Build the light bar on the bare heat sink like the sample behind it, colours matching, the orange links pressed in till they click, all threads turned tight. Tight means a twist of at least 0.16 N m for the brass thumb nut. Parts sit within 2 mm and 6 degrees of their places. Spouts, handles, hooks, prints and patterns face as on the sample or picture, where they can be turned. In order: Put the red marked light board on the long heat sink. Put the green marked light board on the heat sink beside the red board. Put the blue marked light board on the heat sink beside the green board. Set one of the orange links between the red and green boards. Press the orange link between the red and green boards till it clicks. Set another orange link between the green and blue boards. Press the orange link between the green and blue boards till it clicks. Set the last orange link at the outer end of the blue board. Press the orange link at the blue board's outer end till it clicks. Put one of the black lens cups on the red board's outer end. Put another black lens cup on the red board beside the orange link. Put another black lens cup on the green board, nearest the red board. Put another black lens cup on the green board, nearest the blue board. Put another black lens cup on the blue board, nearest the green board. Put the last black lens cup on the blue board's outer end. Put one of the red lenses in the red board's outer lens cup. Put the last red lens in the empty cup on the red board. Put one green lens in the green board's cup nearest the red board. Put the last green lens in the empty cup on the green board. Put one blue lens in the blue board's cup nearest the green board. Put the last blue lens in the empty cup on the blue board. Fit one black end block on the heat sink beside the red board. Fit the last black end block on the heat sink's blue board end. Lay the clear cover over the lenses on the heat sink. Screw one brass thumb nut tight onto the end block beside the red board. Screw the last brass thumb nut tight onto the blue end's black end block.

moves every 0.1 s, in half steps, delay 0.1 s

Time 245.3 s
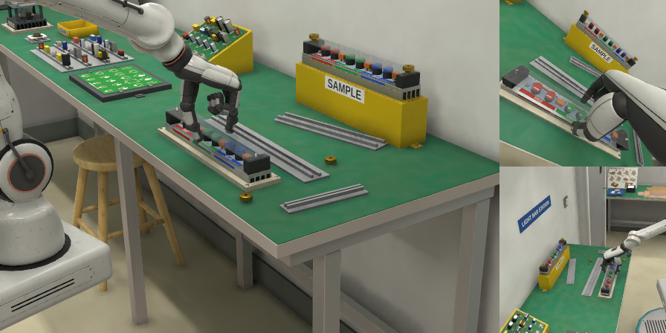C523 R476658665503600502586497552036t521527676i522606678m509563594r486558583l468559575e376556580

R498486499m500499508r500500504l502496505
R500474497m500499507r500500503l501499503
R501466498r500500503l501500503
R500466500m500500502r500500503
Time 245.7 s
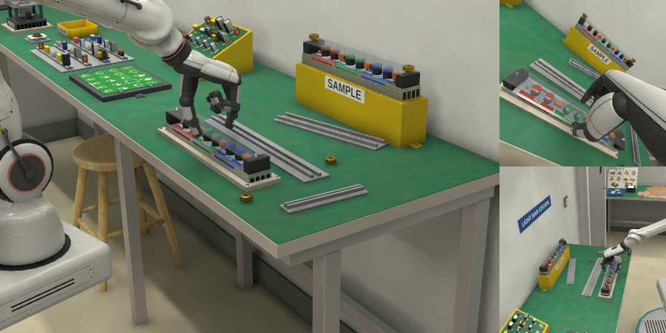C523 R476654664503600502586497552036t521526676i522606678m509562604r486557589l470556581e375556579

R500478500r500500503
Rr500500503l500499501
hold
hold
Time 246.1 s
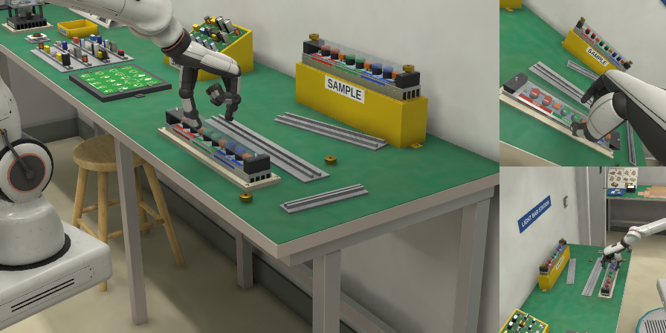C523 R476651664503600502586497552036t521526676i522606678m509562605r486557593l470556584e374556578

hold
Rt500495501i499506501
Rt500483502i499519502
Rt500473502i499533500
Rt500465498i501532497
Rt500474497i501522496
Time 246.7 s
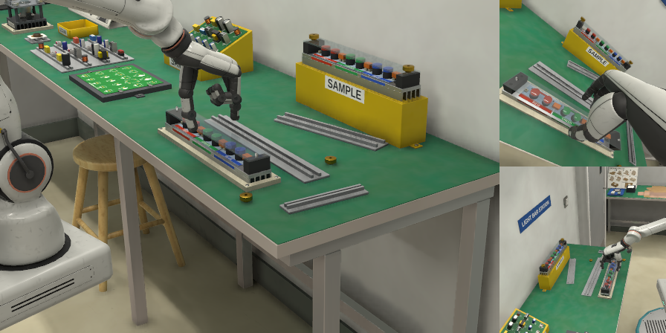C523 R476651664503600502586497552062t521510679i520626680m509562605r486557593l470555584e374556578

hold
hold
hold
hold
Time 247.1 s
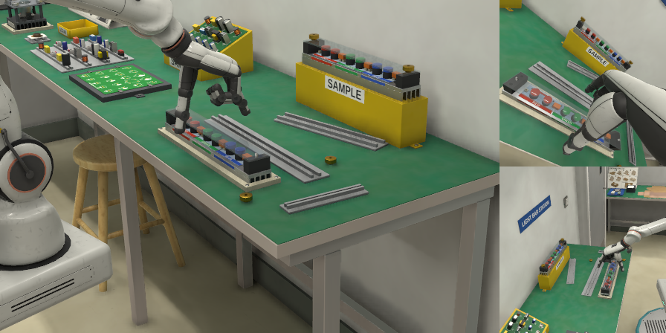C523 R476651664503600502586497552099t521485675i521648676m509562605r486557593l470555584e374556578

R507490498500498500500t500507501i500492502
R518482496500494500500t500513502i500486502
R533486492499490502500t500516501i500483501
R544494488499486502500t500513500i500488500
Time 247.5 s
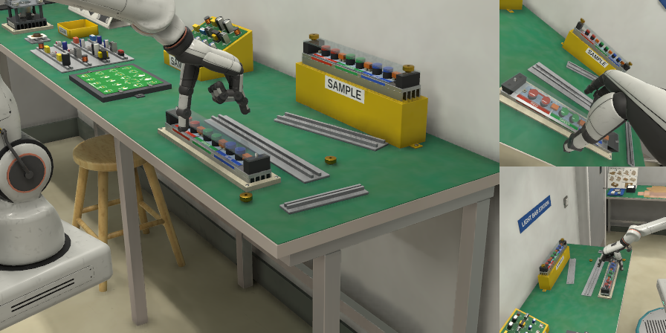C523 R478649664503600502584497553088t521491676i521640678m509562605r486557593l470555584e374556579

R547496488500484500500t500510500i500489500
R547496488500484500500t500511500i500488500
R548498486500482500500t500513500i500488500
R550498487501482498500t500511500i500489498
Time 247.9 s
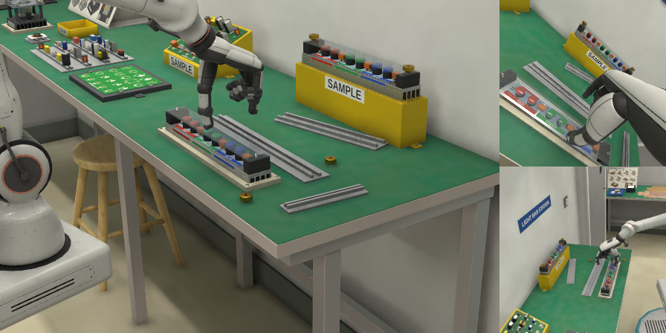C523 R487648662501600501578498563064t521507677i521623678m509562605r486557593l470555584e380555585

R547498488501484498500t500509499i500488489
R547498488500484500500t500508494i501488483
R548500489500484500500t500510486i502489482
R547500488500484500500t501509484i502490489
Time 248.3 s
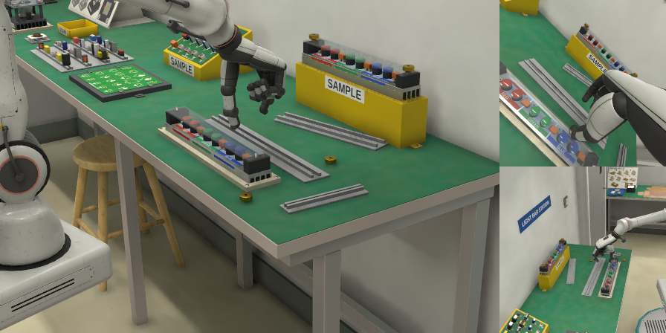C523 R498648660501600502569498573042t522521675i522606667m509562605r486557593l470555584e388554590

R547500488500482500500t500503491i501492495
R547498488500482500500t501505491i500498499
R547500488501484498500t501507494i500497500
R547500488501484498500t500505498i500499500
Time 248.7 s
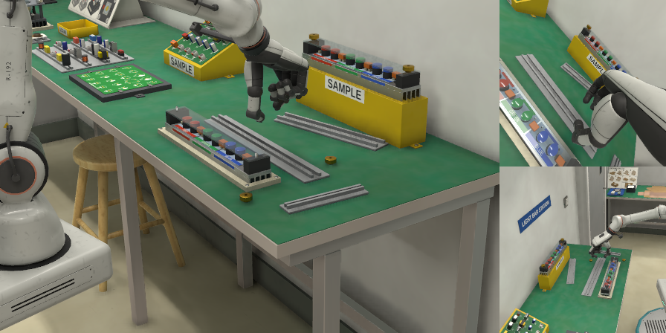C523 R508648657500600502558499581028t522529660i524596656m509562605r486557593l470555584e400555594

R547498488500484500500t500504502i501493498m500500498r500500498l501501499
R547498488500484500500t500498499i500499500m500500501r500500501l501500500
R546500489500484500500t501501497m500500501r500500501
R547502488500484500500l500500501
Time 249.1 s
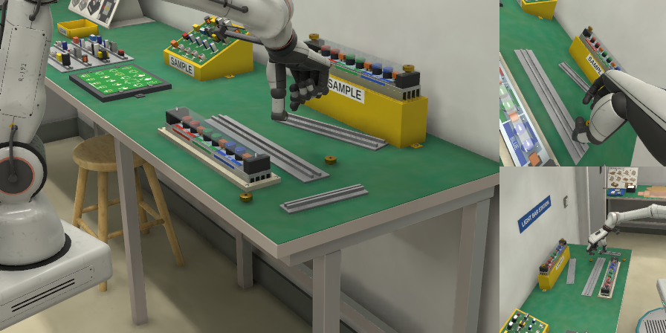C523 R519647655500600502547498588020t523535658i524592656m509562604r486557593l470556584e411558596

R547504488500484500500t501505499
R546508489500484500500t501508498i501494498m500500498r500500498l500500499
R544512491501482498500t501503500i500500499m499500500r499500500l501500500
R543516490501482498500i500501500m500500501r499500500l501500500
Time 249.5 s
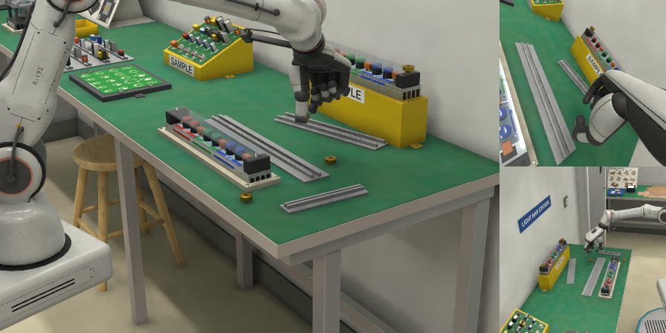C523 R529649653499600502536499593017t524539654i524593656m509562605r486557594l470555585e424563597

R538522489500484500500m500500501r500500501l500500501
R532530491500484500500
R522538494498484499500
R514544495500484497500
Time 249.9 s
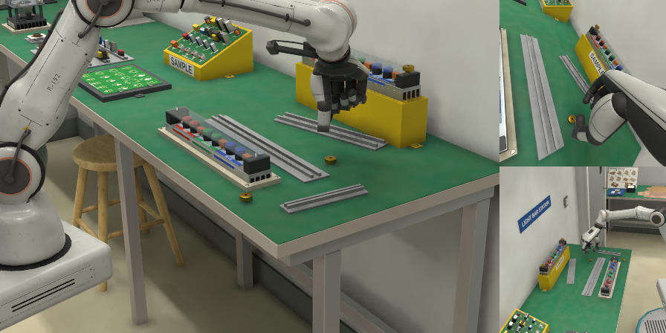C523 R538654651499600502523498597017t524539655i524594656m509562605r486557594l470555585e436569598

R505544496501484498500
R501544498500484500500
R500540500500488500500
R497532500500492500500
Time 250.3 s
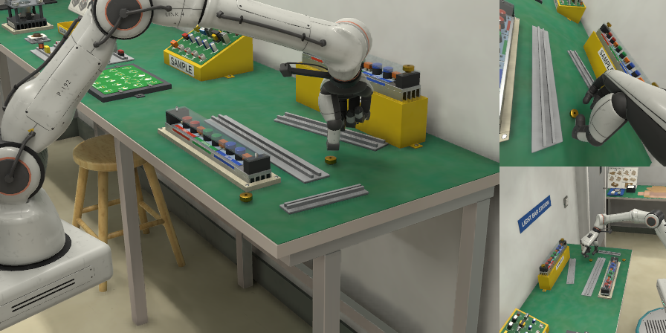C523 R540664650499600502510499599017t524539655i524594656m509562605r486557594l470555585e444575599

R497518498
R498504499500498500500
hold
R497498500
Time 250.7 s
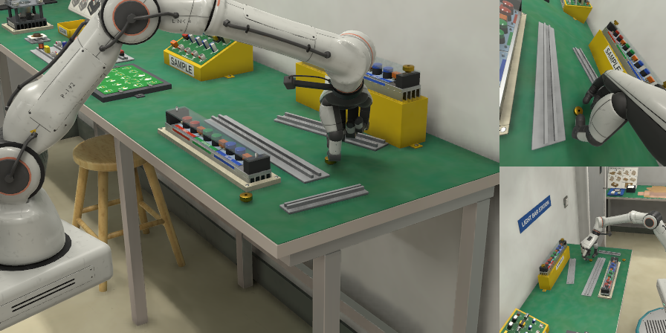C523 R540669650499600502506499600017t524539655i524594656m509562605r486557594l470555585e446577599

R497500500
R497508500500500497500
R497518500
R497522500
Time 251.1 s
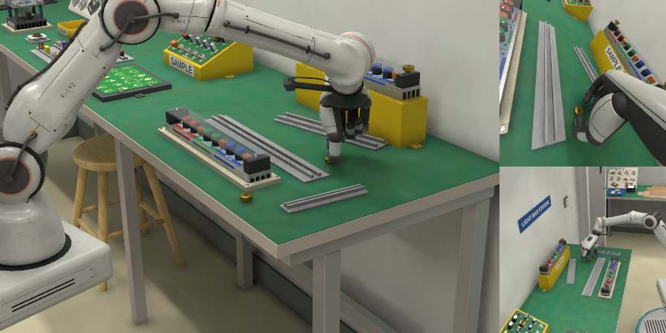C523 R540670650500600501506499600017t524539655i524594656m509562605r486557594l470555585e446577599

R498520499t500504500i500497500
R498510499t500506500i500495500
R497502500t500506500
R497500500t500503500i501495500
